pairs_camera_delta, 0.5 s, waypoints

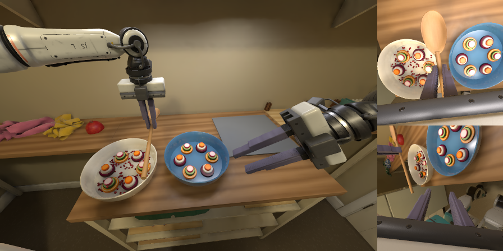R 141 89 318, -74 49 47, 63 75 20, 46. L -139 -3 473, 0 79 61, 99 -8 11, 11. Base. Head 15 38. Camera 1338, 0 -79 -61

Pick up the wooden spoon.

R: position x=-168 y=-22 z=+46 rotation rx=+8.5 ry=-27.4 rz=+15.4 grip=-4 | L: position x=+0 y=+0 z=+0 rotation rx=-0.1 ry=+0.1 rz=+0.0 grip=-11 | base forward=+0 left=+0 turn_left=+0.0 | head pan=-0.1 tilt=+0.0
